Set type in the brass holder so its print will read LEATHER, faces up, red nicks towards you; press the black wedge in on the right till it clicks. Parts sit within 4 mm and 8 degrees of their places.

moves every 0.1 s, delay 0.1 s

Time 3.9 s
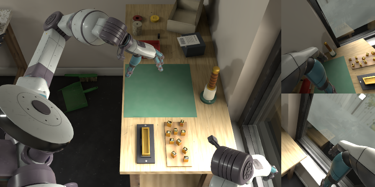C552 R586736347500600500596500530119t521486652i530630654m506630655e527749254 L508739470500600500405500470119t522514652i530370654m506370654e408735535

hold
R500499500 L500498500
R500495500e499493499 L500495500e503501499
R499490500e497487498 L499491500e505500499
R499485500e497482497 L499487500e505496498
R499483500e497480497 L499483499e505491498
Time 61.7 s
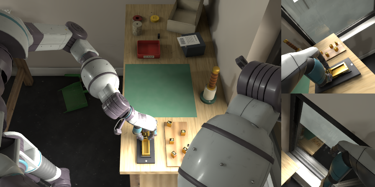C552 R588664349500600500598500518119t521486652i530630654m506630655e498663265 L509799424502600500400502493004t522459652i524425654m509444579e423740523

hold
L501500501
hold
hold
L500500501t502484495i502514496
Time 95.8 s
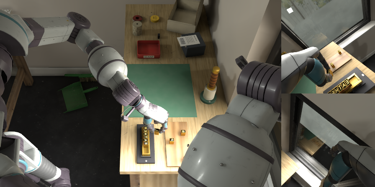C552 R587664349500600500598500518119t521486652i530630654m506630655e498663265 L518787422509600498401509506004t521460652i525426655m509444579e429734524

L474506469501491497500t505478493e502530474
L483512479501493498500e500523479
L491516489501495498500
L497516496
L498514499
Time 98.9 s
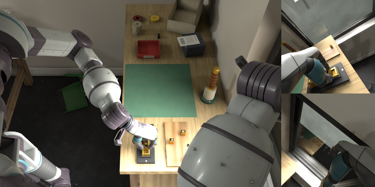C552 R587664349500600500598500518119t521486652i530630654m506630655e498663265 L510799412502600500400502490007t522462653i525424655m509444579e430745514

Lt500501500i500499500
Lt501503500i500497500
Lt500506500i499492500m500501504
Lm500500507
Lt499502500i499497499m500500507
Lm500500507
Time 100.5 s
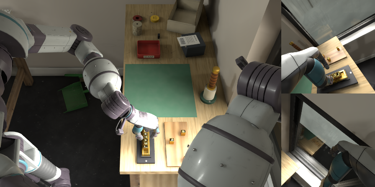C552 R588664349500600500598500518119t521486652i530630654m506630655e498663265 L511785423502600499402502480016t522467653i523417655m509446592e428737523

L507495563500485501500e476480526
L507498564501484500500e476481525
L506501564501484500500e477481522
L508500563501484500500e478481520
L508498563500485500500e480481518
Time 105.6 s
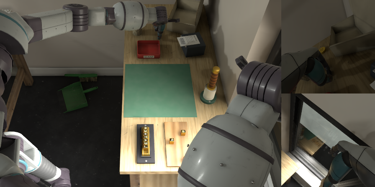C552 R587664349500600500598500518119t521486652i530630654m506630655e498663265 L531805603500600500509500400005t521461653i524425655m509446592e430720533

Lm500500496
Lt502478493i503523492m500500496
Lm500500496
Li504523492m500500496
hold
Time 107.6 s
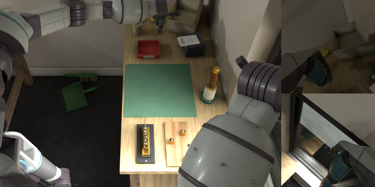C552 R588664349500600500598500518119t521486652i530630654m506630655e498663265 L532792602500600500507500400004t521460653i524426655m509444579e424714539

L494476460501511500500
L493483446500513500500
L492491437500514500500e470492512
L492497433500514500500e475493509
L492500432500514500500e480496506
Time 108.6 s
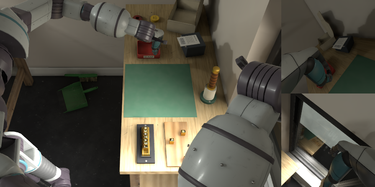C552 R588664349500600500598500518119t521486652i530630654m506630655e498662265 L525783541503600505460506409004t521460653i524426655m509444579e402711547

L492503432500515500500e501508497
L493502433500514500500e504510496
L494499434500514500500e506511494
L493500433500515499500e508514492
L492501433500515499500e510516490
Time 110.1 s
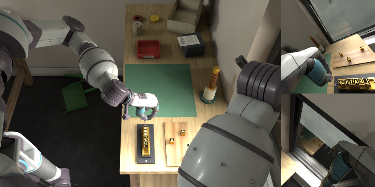C552 R587664349500600500598501518119t521486652i530630654m506630655e498663265 L512783434511599504407512466004t522460653i524426655m509444579e425738523

L493504439499514499500e522519471
L494507447500512499500e518517473
L496514462500510499500e509512481
L498522480499508499500e498507494
L499525494499505499500e492504502
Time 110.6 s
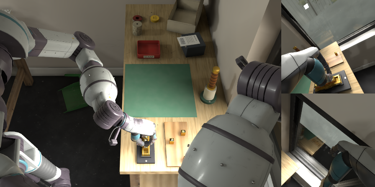C552 R588664349500600500598500518119t521486652i530630654m506630655e498662265 L510787407514599502402514487004t522460653i524426655m509444579e433746511

L499521500499502500500
L500511501
hold
hold
L500500501
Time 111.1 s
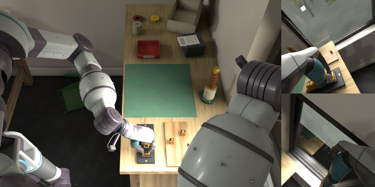C552 R588664349500600500598500518119t521486652i530630654m506630655e498663265 L509795406514599500401514490004t522460653i524426655m509444579e430747511

hold
hold
L496501503500502500500
L493503505500503500500
L494504505
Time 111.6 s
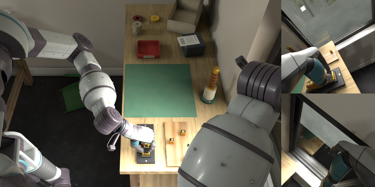C552 R588664349500600500598500518119t521486652i530630654m506630655e498663265 L508795407514599500401514492004t522460653i524426655m509444579e429747513

L498503503
L500504501
L500504500
L500503500500500502500
L500503501500500504500
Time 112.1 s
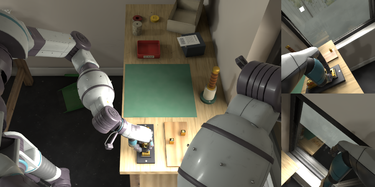C552 R588664349500600500598500518119t521486652i530630654m506630655e498663265 L507797408514599500401514493004t522460653i524426655m509444579e428746514

L501504500500500506500
L502505500500500507500
L503506500500500507500
L502507500500500505500
L501506500500500503500
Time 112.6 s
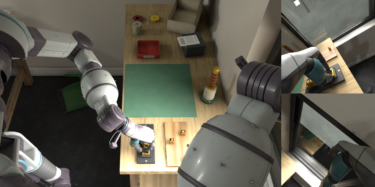C552 R587664349500600500598500518119t521486652i530630654m506630655e498663265 L508797408504600499400504493004t522460653i524426655m509444579e431746513

L500506500
hold
hold
L500501500e503498501
L500496500
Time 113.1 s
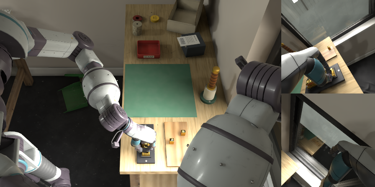C552 R587664349500600500598500518119t521486652i530630654m506630655e498663265 L508797408502600499400502493004t522459653i524426655m509444579e432745513

L503495498501500496500
L506494497501500492500
L503497497500500492500
L501498498500500493500
L501499499500500495500
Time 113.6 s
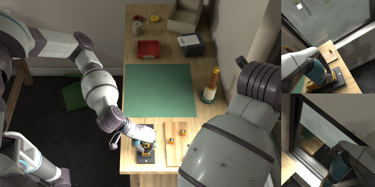C552 R587664349500600500598500518119t521486652i530630654m506630655e498663265 L510795407512599500401512493004t522460653i524426655m509444579e431746512

hold
L500501500
hold
hold
hold
L499501502500501500500
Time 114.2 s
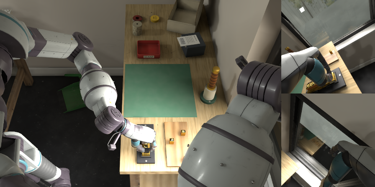C552 R587664349500600500598500518119t521486652i530630654m506630655e498663265 L510795407514599500401514493004t522460653i524426655m509444579e430747512

L499502504500502500500
L499503505
L499504503
L500505501
L500505500500500501500
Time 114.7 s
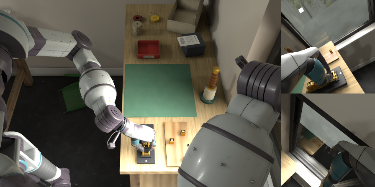C552 R587664349500600500598500518119t521486652i530630654m506630655e498663265 L510797408514599500401514495004t522460653i524426655m509444579e429746514

L500503500500500502500
L500501500500500504500
L501502500500500506500
L502504500500500508500e511495498
L503505500500500507500
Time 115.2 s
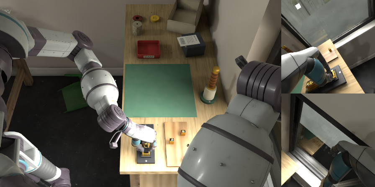C552 R587664349500600500598500518119t521486652i530630654m506630655e498663265 L510797408506600500400506494004t522460653i524426655m509444579e432745513

L503506499500500505500
hold
hold
hold
hold
L500501500500500499500
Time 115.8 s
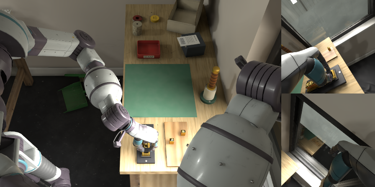C552 R587664349500600500598500518119t521486652i530630654m506630655e498663265 L510797408502600500400502494004t522460653i524426655m509444579e433744513

L499497501500500498500
L497497501500500494500
L496497500500500491500
L496501500500500493500
L498503500500500496500
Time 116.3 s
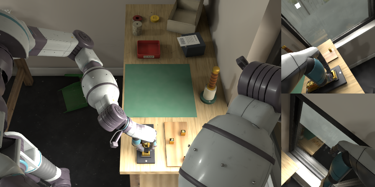C552 R588664349500600500598500518119t521486652i530630654m506630655e498663265 L509796408511599500401511495004t523460653i524426655m509444579e429746514

L499504500500500500500
L500503500500500503500
L502502500500500506500
L503503500500500508500
L503503499500500507500e511496497
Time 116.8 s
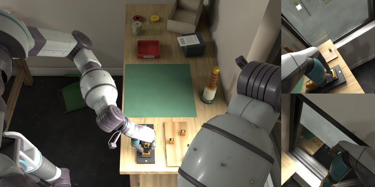C552 R588664349500600500598500518119t521486652i530630654m506630655e498663265 L509798408507600500400507494004t523460653i524426655m509444579e431745513

L502503499500500504500
L501502500500500502500
hold
hold
L500500500t502483495i503517494
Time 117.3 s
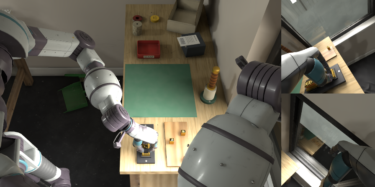C552 R587664349500600500598500518119t521486652i530630654m506630655e498663265 L510799408502600500400502494004t523460653i524426655m509444579e433745513

Lt501494498i501506498
Lt500501500i500499500
hold
hold
Lt500501500i500499500
Lt500503500i499498500
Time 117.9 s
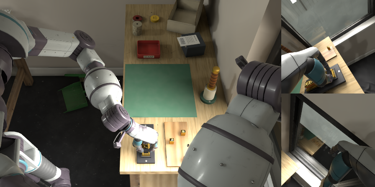C552 R587664349500600500598500518119t521486652i530630654m506630655e498663265 L510799408502600500400502494008t522463653i524424655m509444579e433745513

Lt500507500i499492499m500501503
Lt499505500i499494499m500500505
Lt499502500m500503507
Lt499499500m500501509
hold
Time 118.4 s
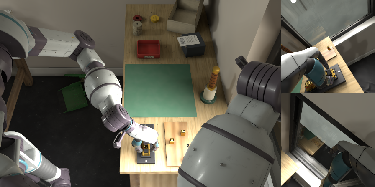C552 R588664349500600500598500518119t521486652i530630654m506630655e498663265 L510799408502600500400502494015t522468653i523417654m509447587e433745513

Lm499498504
L500497500m499499503
L500493500
L498489500
L495488499500499500500
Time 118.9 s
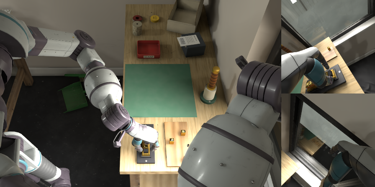C552 R588664349500600500598500518119t521486652i530630654m506630655e498663265 L510796408502600500400502494015t521467653i523417654m508446592e433744513

L489491497500498500500
L484496495
L486501496
L491504498e499501499
L496505499
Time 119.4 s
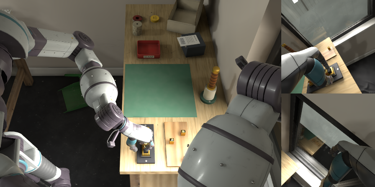C552 R587664349500600500598500518119t521486652i530630654m506630655e498663265 L503795407502600500400502493015t521467653i523417654m508446592e432745513

L500505500
L501506500
L500508501i500500501
L499510501500499501500
L499512503
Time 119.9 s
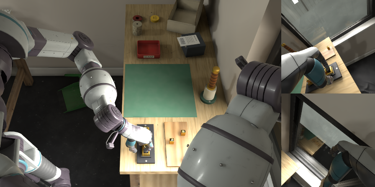C552 R587664349500600500598500518119t521486652i530630654m506630655e498663265 L504796406503600499400503492014t521467653i523419654m508446592e431746513

L499512503i499497501
L499512504501500502500
L499512505i499496501
L499512505i499495501
L499512506
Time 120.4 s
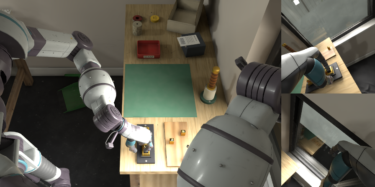C552 R587664349500600500598500518119t521486652i530630654m506630655e498663265 L504796407505600499400505493014t521467653i524420654m508446592e430746513

Li498494502
hold
Li498493502
hold
Li497492502
L499512504
L499508503i497491502
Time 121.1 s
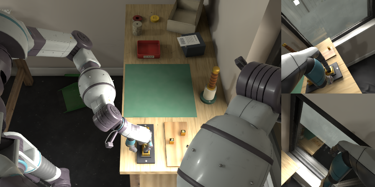C552 R587664349500600500598500518119t521486652i530630654m506630655e498663265 L504796407505600499400505493014t521467653i523419655m508446592e430746514

L499504502i497491501
L501499502
L503496502
L511495501i498497500e510494498
L517497500i500504499
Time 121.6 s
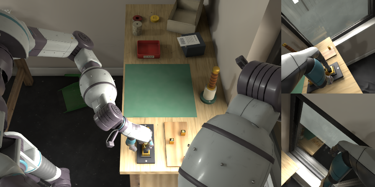C552 R588664349500600500598500518119t521486652i530630654m506630655e498663265 L505794408502600500400502492018t521467653i522411656m508446593e432745513

L516502500i501506499
L508507501
L503509501
L501510501
L499510500
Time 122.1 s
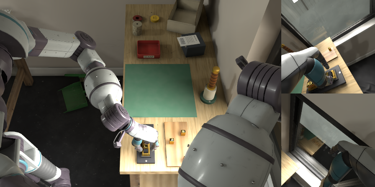C552 R588664349500600500598500518119t521486652i530630654m506630655e498663265 L510797408502600500400502492015t521467653i523416655m508446593e434745512

L499508500
hold
hold
L500501500t500499500i500503500
Lt500496500i501507500
Lt500492500i501509500
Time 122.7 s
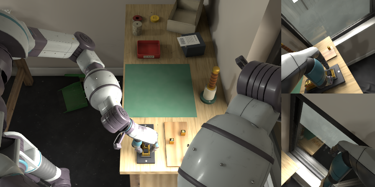C552 R588664349500600500598500518119t521486652i530630654m506630655e498663265 L510799408502600500400502492014t521467653i523418655m508446593e433746512

Lt500490500
Lt500496500i501506500
Lt500499499i500504499
Lt501496498i501508497m500500498
Lt501492497i502510496m500501496
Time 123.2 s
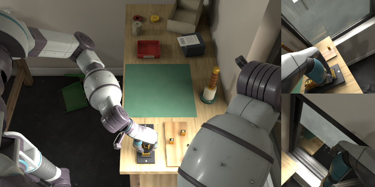C552 R587664349500600500598500518119t521486652i530630654m506630655e498663265 L510799408502600500400502492006t521462653i524425656m508446592e433746512

Lt501491498
Lm500500496
Lm501500496
Lm501500496
Lm500500496
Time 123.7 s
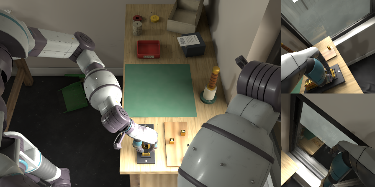C552 R587664349500600500598500518119t521486652i530630654m506630655e498663265 L510799408502600500400502492004t522461653i524425655m509446586e433746512

hold
Lm500500496
L500499499
L500498499
L500497499m500499498
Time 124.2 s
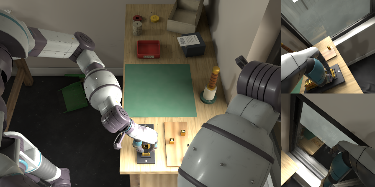C552 R588664349500600500598500518119t521486652i530630654m506630655e498663265 L510799408502600500400502492005t521461653i524425655m509446580e433746512

L500496499
hold
hold
L499498500
hold
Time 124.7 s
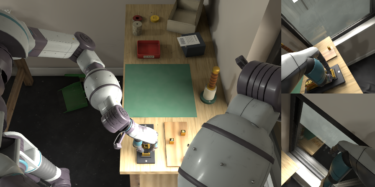C552 R588664349500600500598500518119t521486652i530630654m506630655e498663265 L510798408502600500400502492005t521461653i524425655m509445579e433746512

hold
L499501500
L499502500t501494498i501507498m500499500
L500502500t500498499i500502499m500499500
Lt500501500i500499500m500501500
Lm500501500
Lt500501500i500499500
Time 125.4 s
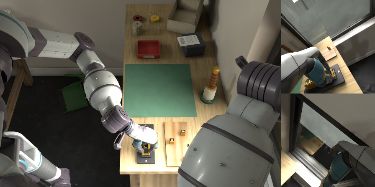C552 R587664349500600500598500518119t521486652i530630654m506630655e498663265 L510799408502600500400502492008t521462653i524423655m509445579e433746511

Lt500501500i500499500
Lt500503500i500497500
Lt500506500i499493500m500500504
Lt500507500i498492500m500500507
Lm500502509
Li499497500m500500508
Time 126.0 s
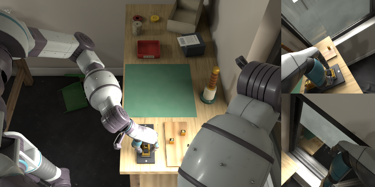C552 R587664349500600500598500518119t521486652i530630654m506630655e498663265 L510799408502600500400502492019t521470653i523415655m509446586e433746512

Lm500500506
hold
Lm499500502
L500499500
L500496500
L500492500e504496502
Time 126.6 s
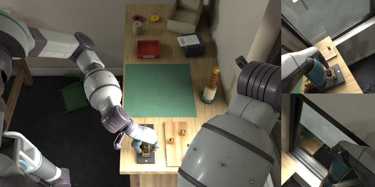C552 R588664349500600500598500518119t521486652i530630654m506630655e498663265 L510799408502600500400502492020t521470653i522414655m508446592e433746512

L499487500e506494502
L499482500e506493502
L500473503e506491504
L500466508e506487508
L498468520e498482519
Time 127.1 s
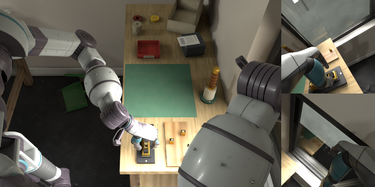C552 R588664349500600500598500518119t521486652i530630654m506630655e498663265 L510788409502600500400502492020t521470653i522414655m508446592e436741514

L496473533e488477528
L496479543e479474535
L496484545e474473535
L496490539e476476529
L497492531
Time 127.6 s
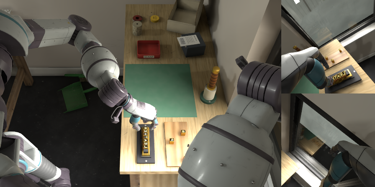C552 R587664349500600500598500518119t521486652i530630654m506630655e498663265 L508776428502600500400502492020t521470653i522414655m508446592e425728530

L497495522
L499496516
L500498508
hold
L500500500
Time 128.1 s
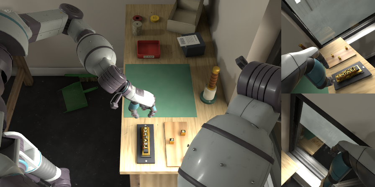C552 R588664349500600500598500518119t521486652i530630654m506630655e498663265 L507774437502600500400502492020t521470653i522414655m508446592e420724535

hold
hold
hold
hold
hold
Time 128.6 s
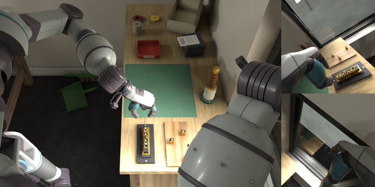C552 R588664349500600500598500518119t521486652i530630654m506630655e498663265 L507774437502600500400502492020t521470653i522414655m508446592e420724535

hold
hold
hold
hold
hold
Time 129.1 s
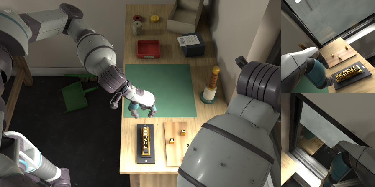C552 R588664349500600500598500518119t521486652i530630654m506630655e498663265 L507774437502600500400502492020t521470653i522414655m508446592e420724535

done
